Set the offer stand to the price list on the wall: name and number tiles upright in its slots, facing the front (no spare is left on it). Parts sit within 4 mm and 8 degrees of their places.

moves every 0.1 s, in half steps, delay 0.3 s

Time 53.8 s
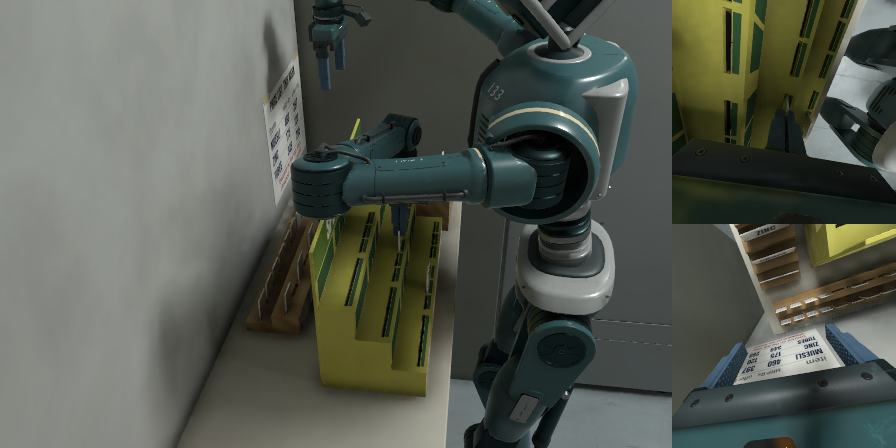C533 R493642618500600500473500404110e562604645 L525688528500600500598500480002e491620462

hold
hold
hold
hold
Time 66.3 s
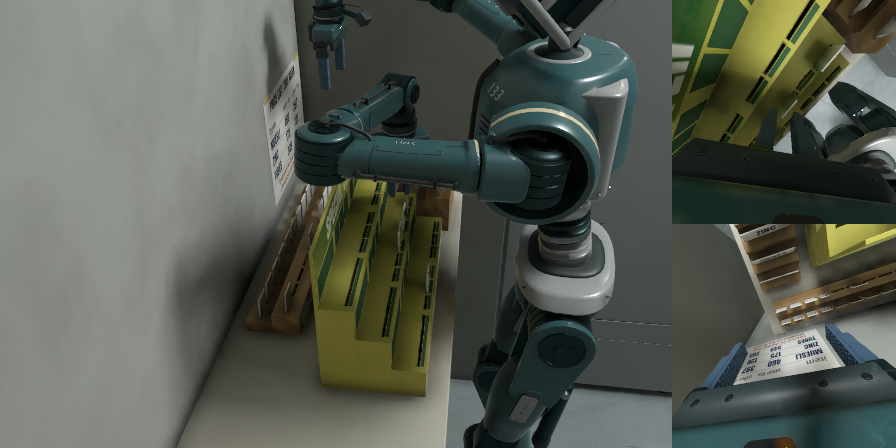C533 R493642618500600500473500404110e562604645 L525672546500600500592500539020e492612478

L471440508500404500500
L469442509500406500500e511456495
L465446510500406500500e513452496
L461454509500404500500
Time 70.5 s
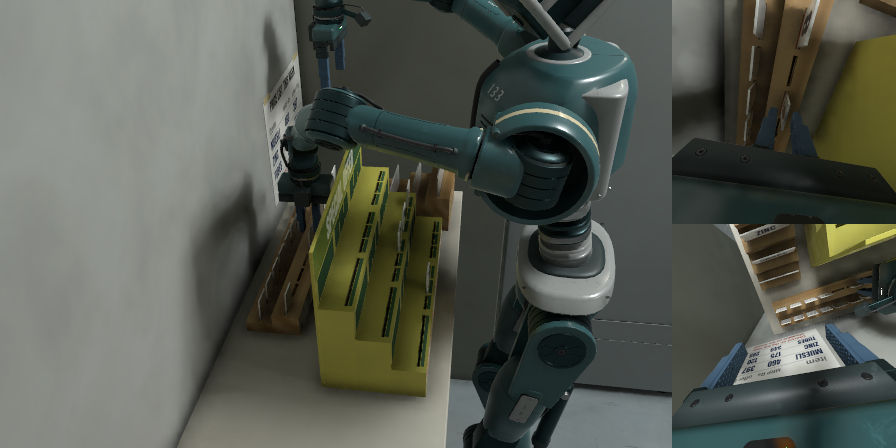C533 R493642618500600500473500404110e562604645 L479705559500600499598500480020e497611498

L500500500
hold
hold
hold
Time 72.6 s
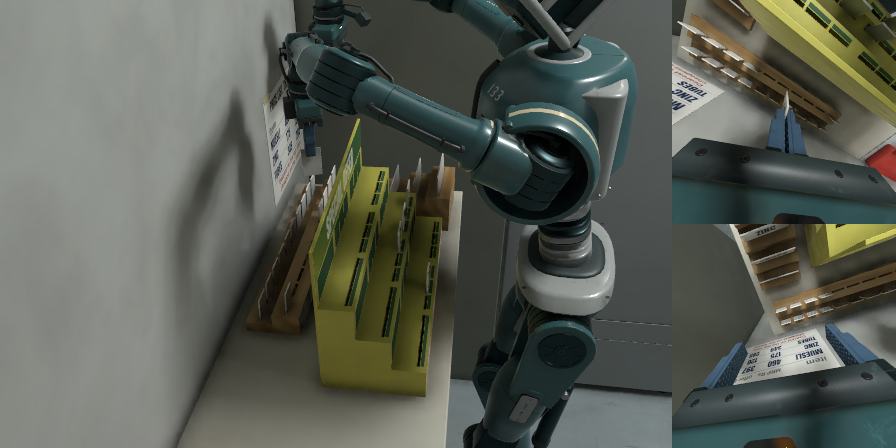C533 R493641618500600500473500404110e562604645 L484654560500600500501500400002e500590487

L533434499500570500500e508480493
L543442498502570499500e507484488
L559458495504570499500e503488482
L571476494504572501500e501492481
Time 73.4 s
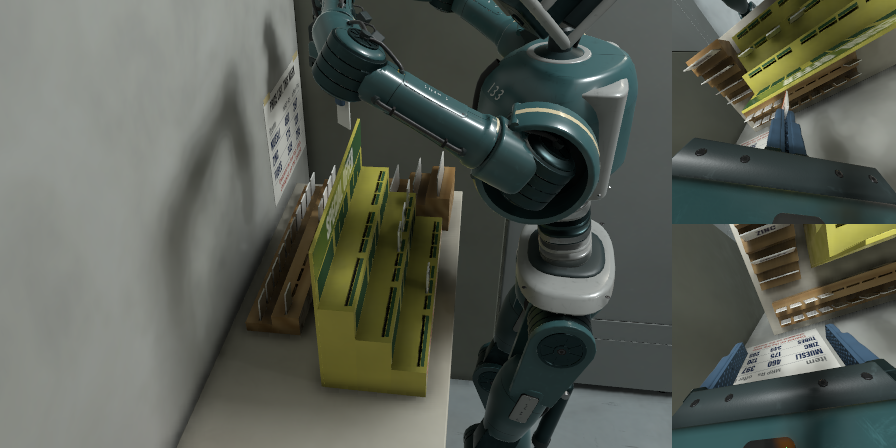C533 R493642618500600500473500404110e562604645 L505632559500600504411502454002e502583481

L530616502507556502500e473558501
L514612504507550502500
L503588503505534503500
L496560501502516501500
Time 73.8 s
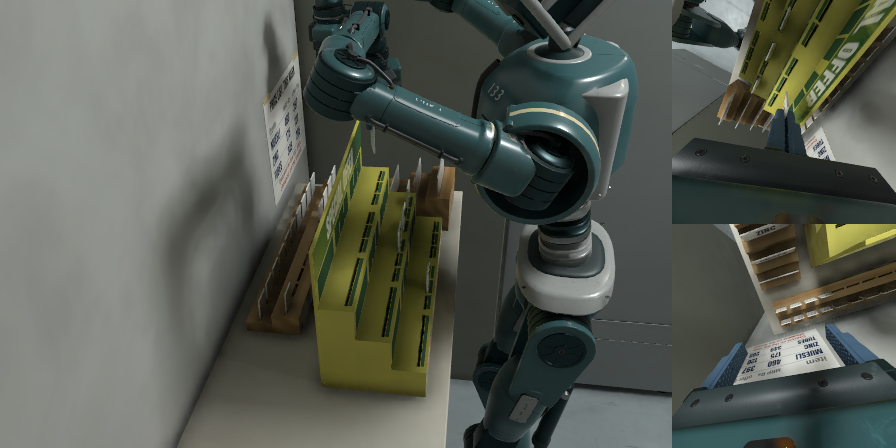C533 R493642618500600500473500404110e562604645 L515651558501600508400501501002e497592480

L496532501500506500500
L498514501500502500500
hold
hold
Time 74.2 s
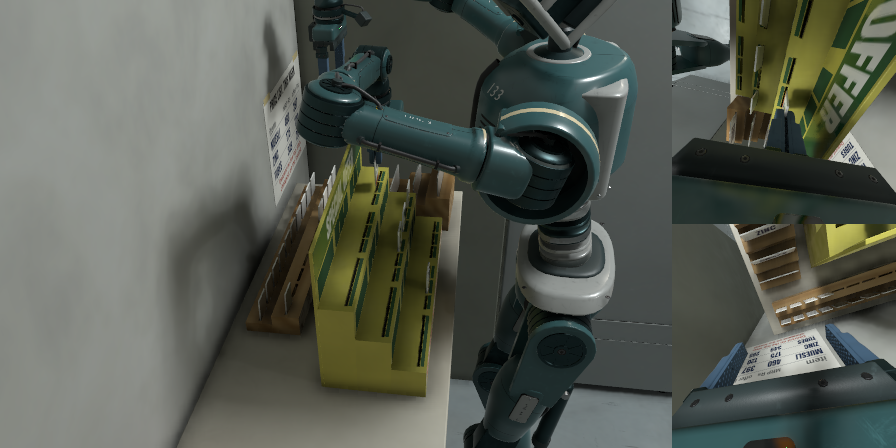C533 R493642618500600500473500404110e562604645 L515665559502599510402500518002e495601481

hold
L500502500
L500508500
L502510499502502499500
L502510501
L500508500
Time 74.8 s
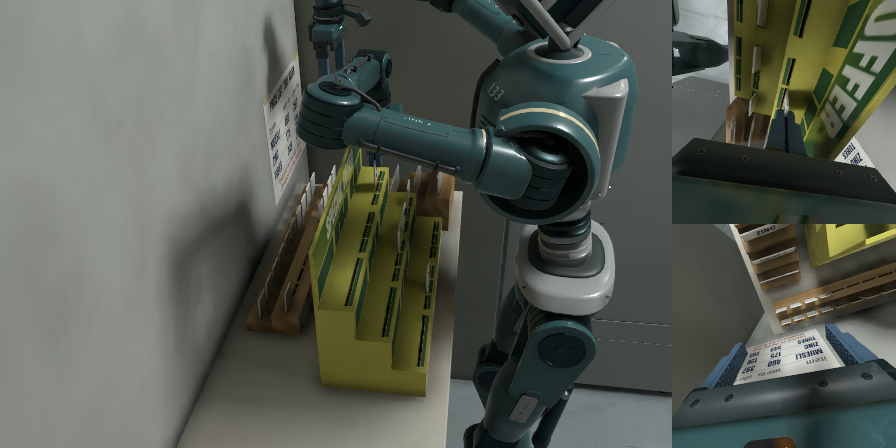C533 R493642618500600500473500404110e562604645 L515666559502599511402500518002e494602481

L499506498
L499506498498500501500
L500508500494500502500
L501510504492500502500
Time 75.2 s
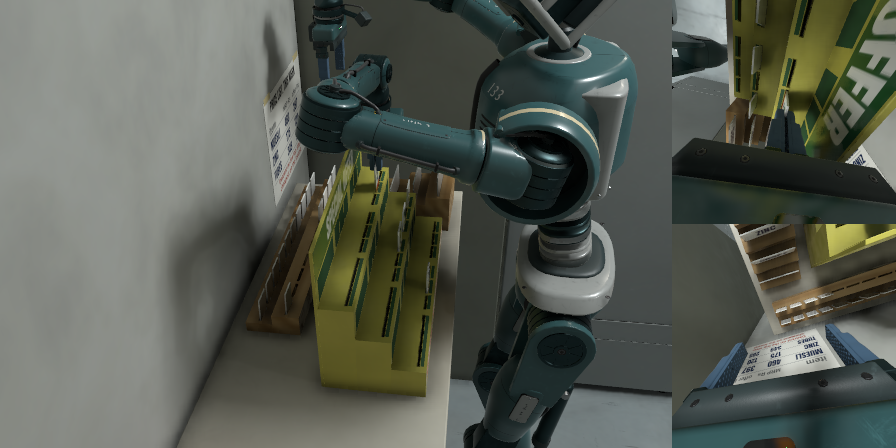C533 R493642618500600500473500404110e562604645 L516668559503599511402500519002e494603481

L502508506490500503500
L502508506488500503500
L499508504490500503500
L501510502494500502500
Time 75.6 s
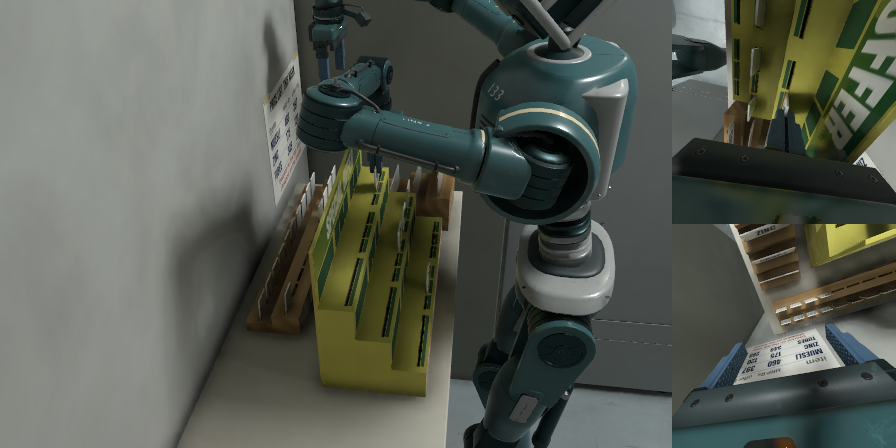C533 R493642618500600500473500404110e562604645 L516670559501600507402500519002e495603485

L500510500
L500510500
L500500500
hold
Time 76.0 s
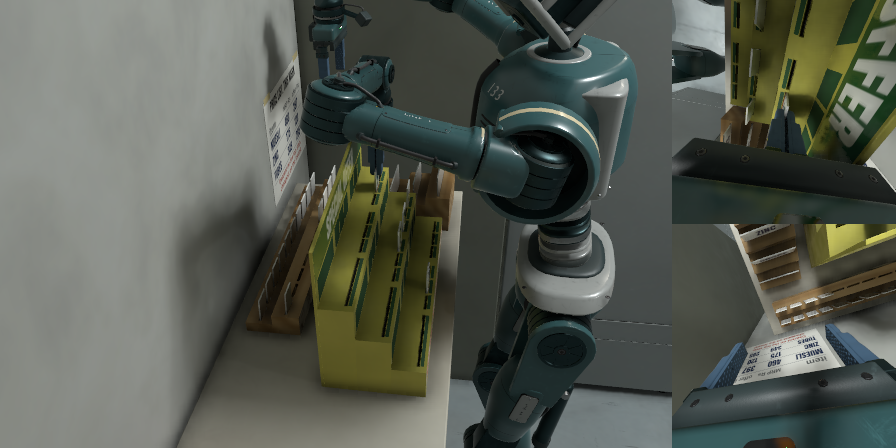C533 R493642618500600500473500404110e562604645 L516671560500600501402499519002e496603488

hold
hold
hold
hold
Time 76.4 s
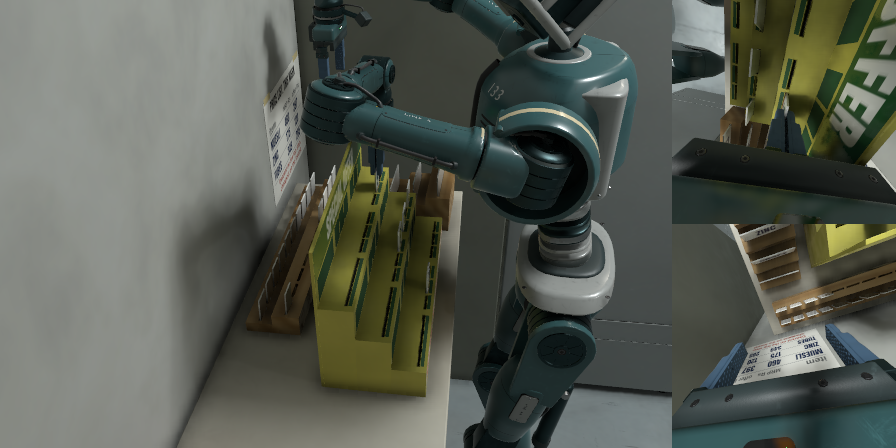C533 R493642618500600500473500404110e562604645 L516671560500600501402499519002e496603488

L500500500499500498518
hold
L500500500500500500500
hold
L500488500
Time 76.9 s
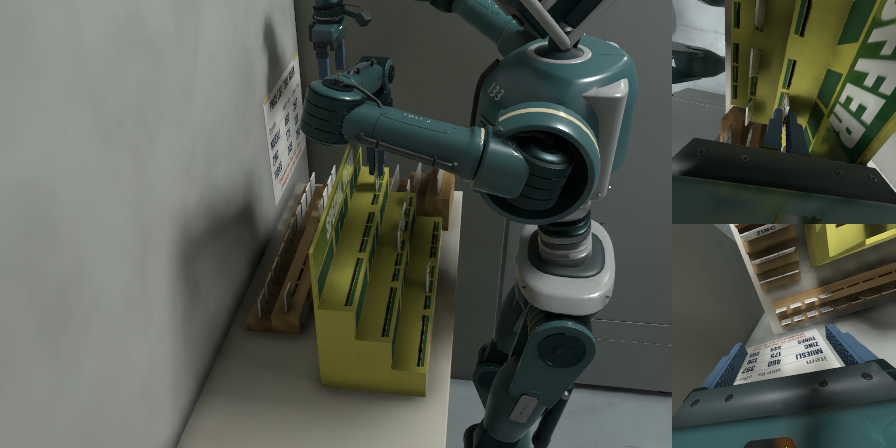C533 R493642618500600500473500404110e562604645 L516672560500600501402500519016e495603488

L500466500
L501436496500510500500
L502410487500530500500
L488400479500546500500
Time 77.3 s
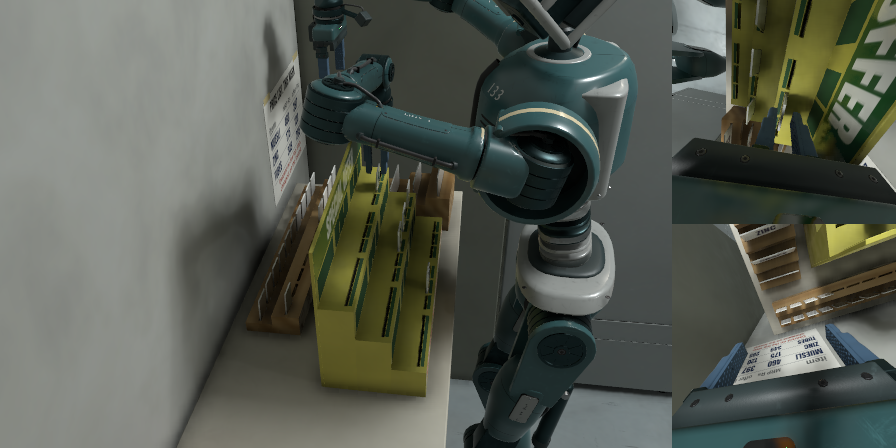C533 R493642618500600500473500404110e562604645 L516668560500600501402500519020e496602488

L457406475498558501500e505470467
L425432478498566501500e499488469
L399468481498568501500e491514476
L391514482498566501500e486532479
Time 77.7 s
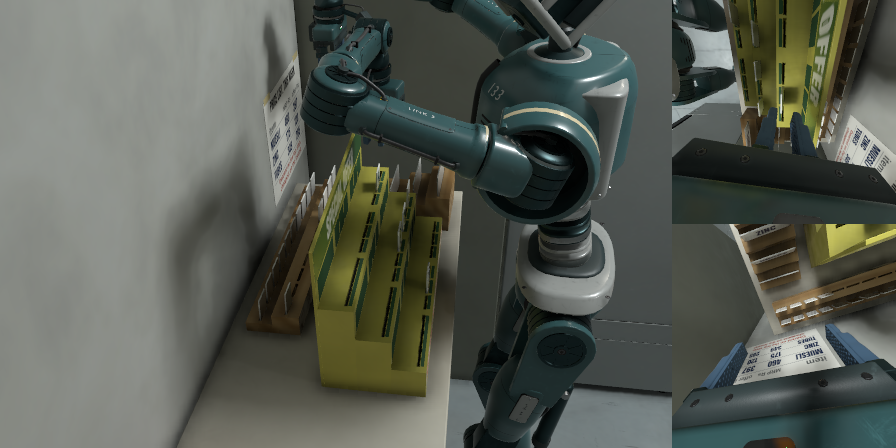C533 R493642618500600500473500404110e562604645 L512648556500600501413500550020e497595482

L400554479498564501500
L416586476499558502500
L439608476501550502500
L454618476501546502500
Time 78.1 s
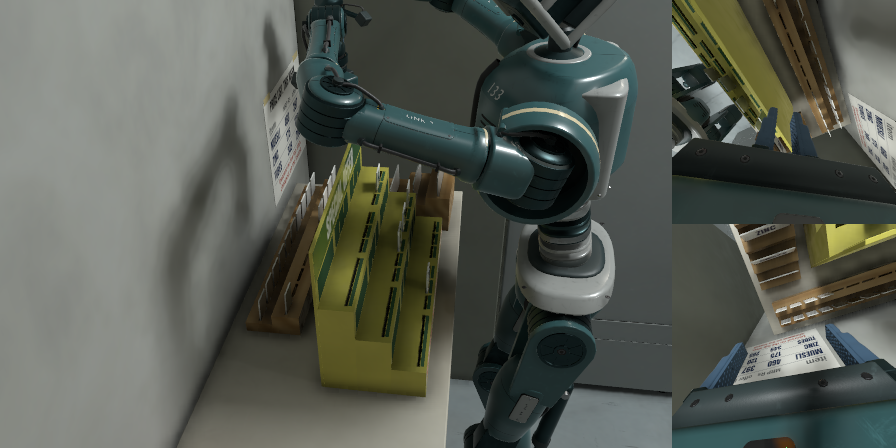C533 R493642618500600500473500404110e562604645 L490648552501600500448500585020e494601477

L464622475501546502500e491560482
L469622478500544500500e495558483
L471622477500544500500e495558491
L475622480501542502500
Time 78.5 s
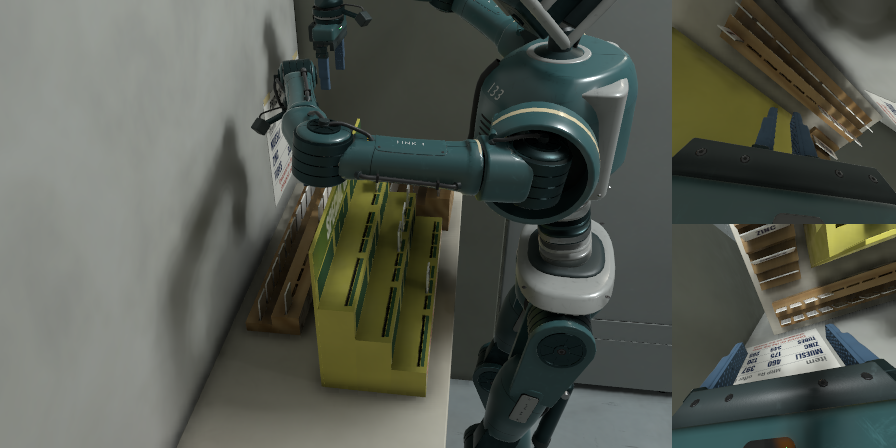C533 R493642618500600500473500404110e562604645 L478673546500600500483500598020e491615472

L479616485501538502500
L487596491500526500500
L495572497
L500544500501502502500
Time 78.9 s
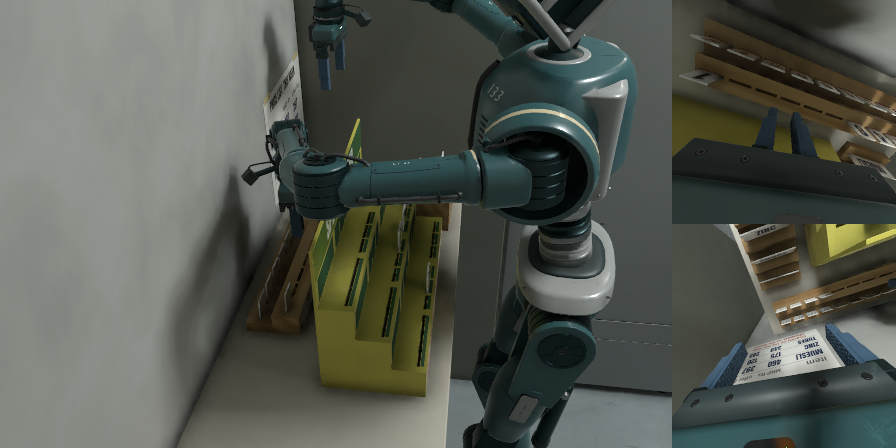C533 R493642618500600500473500404110e562604645 L473700542500600500514500599020e491629471

L500522500
L500506500
L500502500
hold
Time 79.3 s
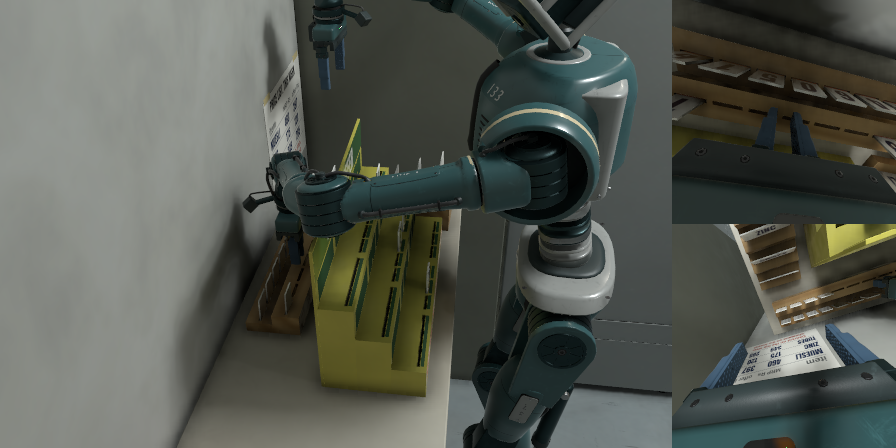C533 R493642618500600500473500404110e562604645 L472711542500600500519500598020e492635472

hold
hold
L500482500500494500500
L499468502500486500500
L493476506500470500500e498482507
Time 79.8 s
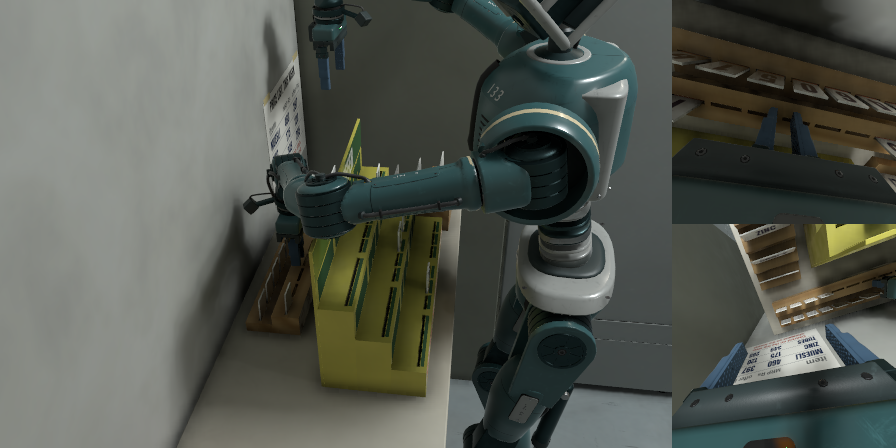C533 R493642618500600500473500404110e562604645 L472711542500600500519500598020e492635472

L490492509500454500500
L488498510500442500500
L488500510500438500500
L486500510500436500500
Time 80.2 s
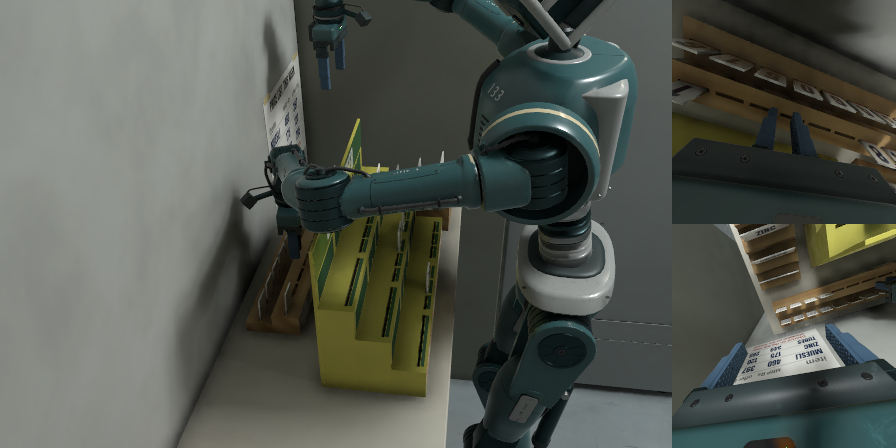C533 R493642618500600500473500404110e562604645 L471706543500600500496500600020e492632473

L486500510500436500500
L486500510500436500500e501500518
L488500510500438500500e502496514
L488500510501438502500e501500516
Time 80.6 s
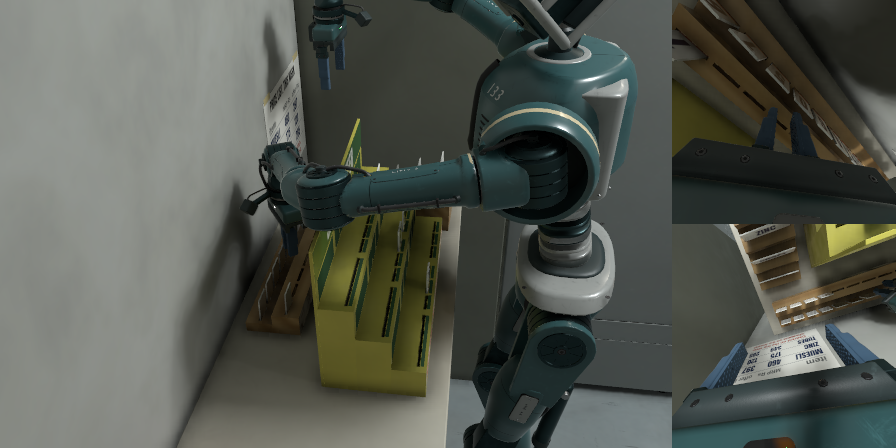C533 R493642618500600500473500404110e562604645 L468706545500600500450500587020e492634476

L487502512501436502500e503502516
L486500510500438500500
L488500508500444500500
L492506507500458500500
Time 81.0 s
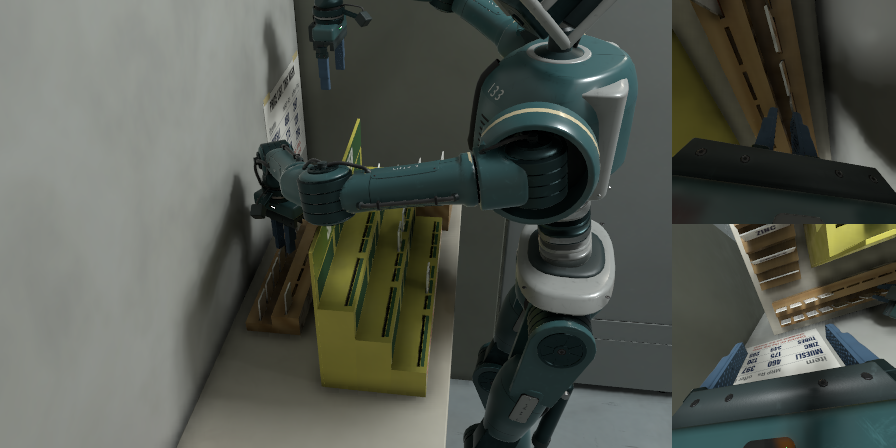C533 R493642618500600500473500404110e562604645 L465707548500600500415500553020e492634480

L495510506500472500500
L497508503500484500500
L498504501500492500500
L500500500
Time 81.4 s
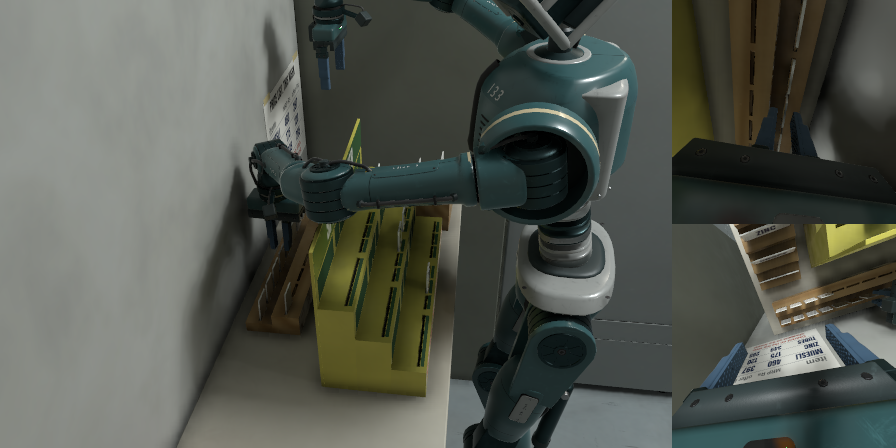C533 R493642618500600500473500404110e562604645 L463708549500600500402500522020e493635483

hold
hold
hold
L498510501502500501500
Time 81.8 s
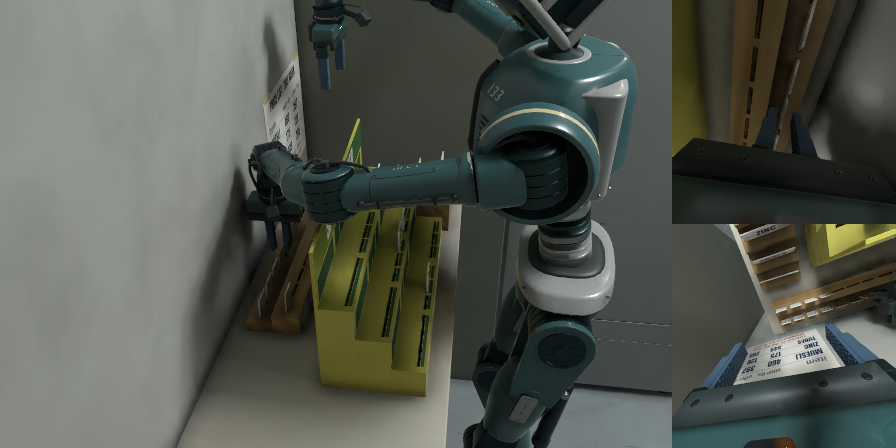C533 R493642618500600500473500404110e562604645 L463708550500600500402500518020e493636483

L499518502502502501500
L501520502
L501514502
L500510500
L500504500500500500480
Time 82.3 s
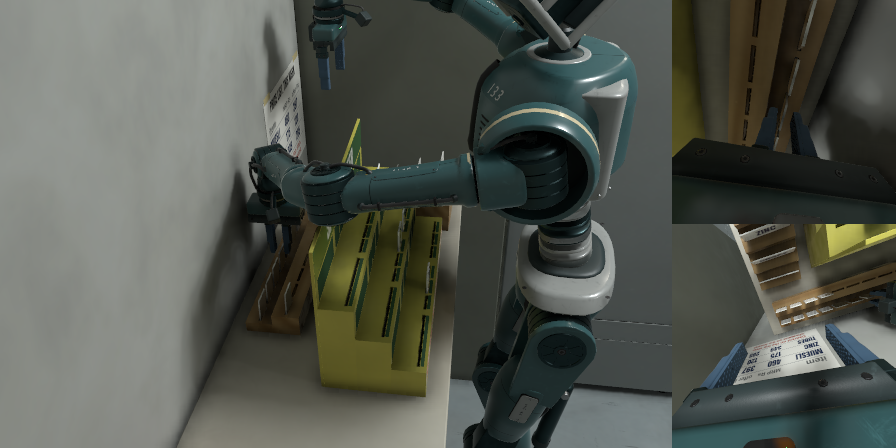C533 R493642618500600500473500404110e562604645 L463710550500600501402500519020e494637483

L500502500
hold
hold
hold
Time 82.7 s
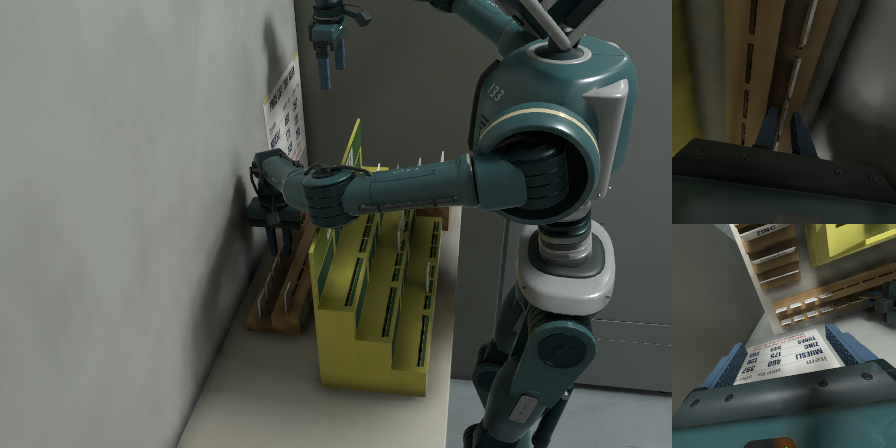C533 R493642618500600500473500404110e562604645 L463712550500600501402500519014e494638484

hold
L500496500
L500482500
L500466500500502500500
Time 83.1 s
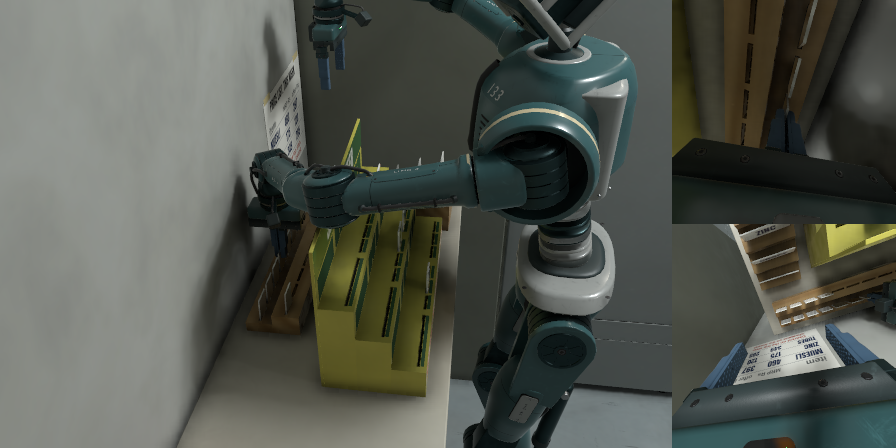C533 R493642618500600500473500404110e562604645 L463712550500600501402500519002e494638484

L508448500500516500500e492466488
L515430502500532500500e491456484
L526410505500550500500e491450484
L536394510499562498500e494444487
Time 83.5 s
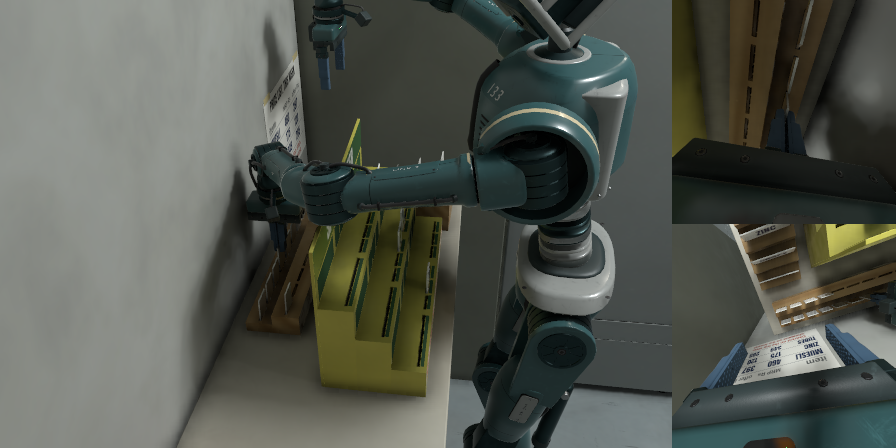C533 R493642618500600500473500404110e562604645 L463705550500600501403499524002e493634482

L539384514499568498500e497442497
L540380517499568498500e501440504
L541380519500568500500
L543382519498568501500
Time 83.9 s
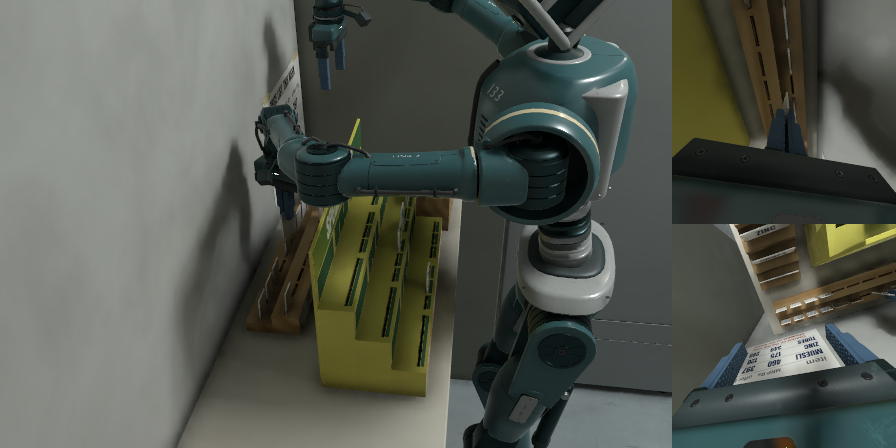C533 R493642618500600500473500404110e562604645 L470683552500600501423499564002e491622479

L545382518498568501500
L547384518500568500500e513440517
L551392517499570498500
L556404515499568498500
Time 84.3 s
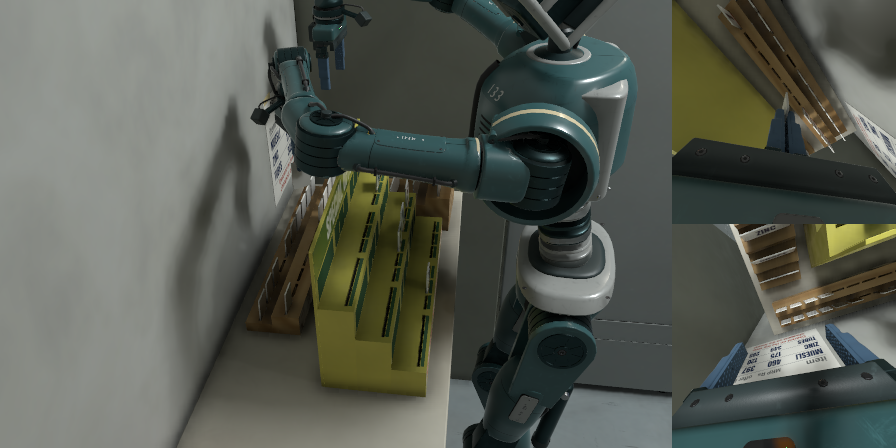C533 R493642618500600500473500404110e562604645 L480656555499600501466499594002e493609481

L570426513500568500500
L584450511498570501500e517456510
L596482508498570499500e516462512
L602512506496566499500
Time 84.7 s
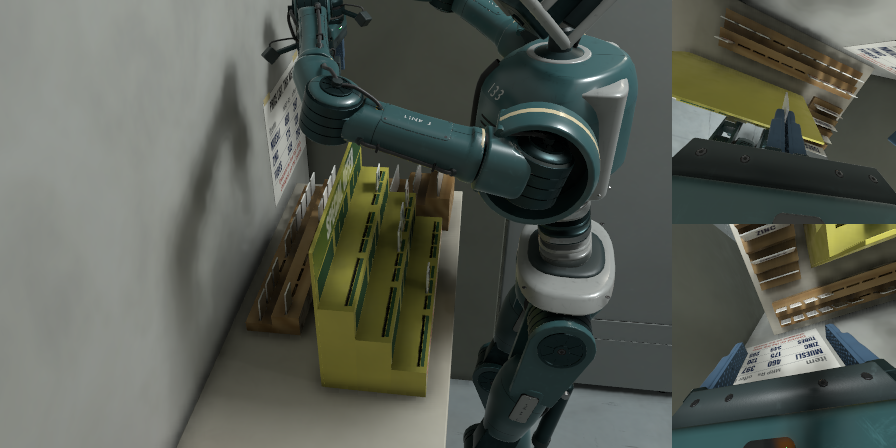C533 R493642618500600500473500404110e562604645 L493635559500600501518500598002e496599485

L600548509496566499500
L593576511495566497500
L582594512495562497500
L574602512495560497500e502546543
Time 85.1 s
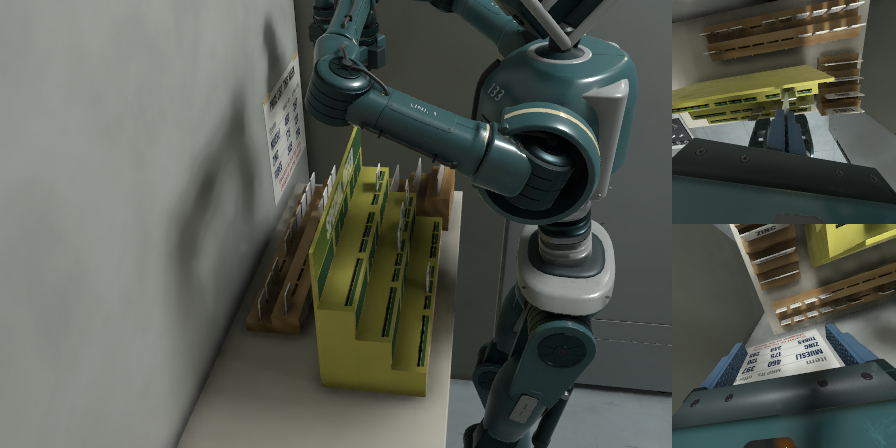C533 R493642618500600500473500404110e562604645 L515637560499600498565503576002e498596489

L570606511495558497500
L565610510495556497500
L560612512497554497500
L553614512497552497500
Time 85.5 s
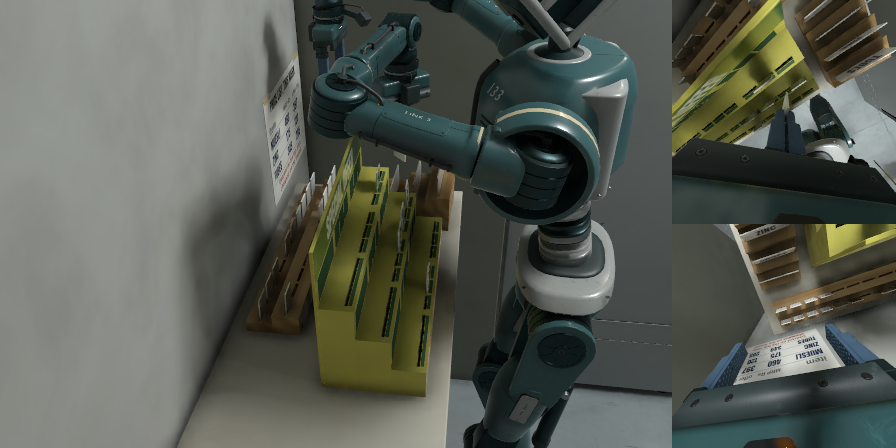C533 R493642618500600500473500404110e562604645 L532660562499600494592504538002e498607499

L546610509497550497500
L538600508497544497500
L523578506497530497500
L511554503498516499500
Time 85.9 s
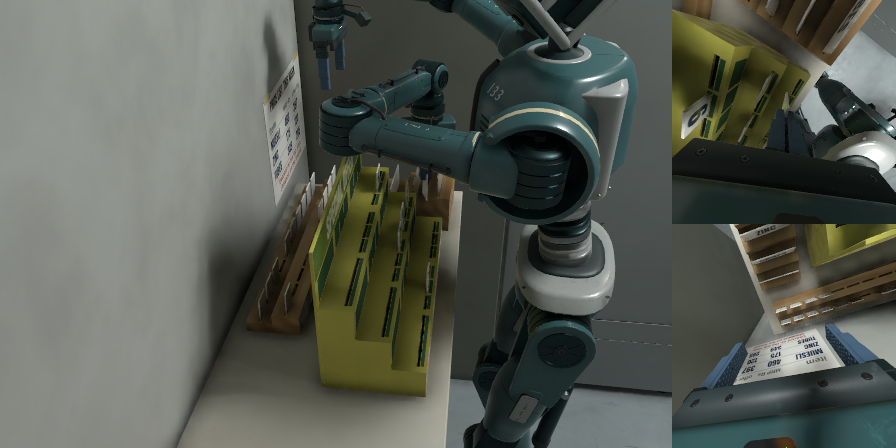C533 R493642618500600500473500404110e562604645 L544685565498600491600502498002e501622509

L502528501500508500500
L500512500
hold
hold
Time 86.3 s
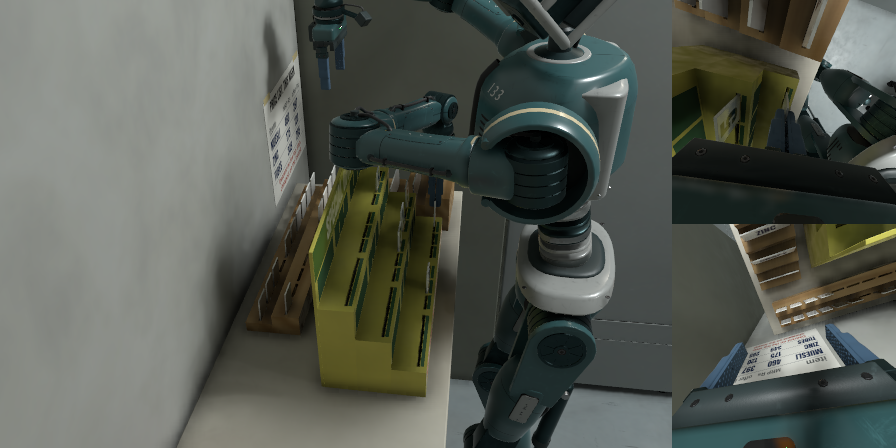C533 R493642618500600500473500404110e562604645 L547697566498599490598500482002e504629512

hold
L500502500
L500506500
L501510502498502501500
L501512502
L501508502
